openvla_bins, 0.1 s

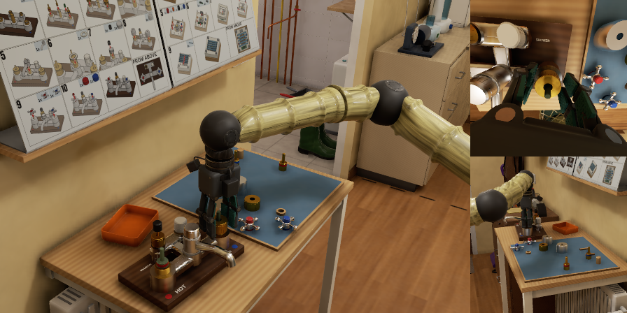R -39 151 1209, -3 89 46, 77 -27 57, 50. Base. Camera 781, 3 -89 -46

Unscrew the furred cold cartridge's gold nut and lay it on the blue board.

128 127 127 127 164 146 115 128 128 128
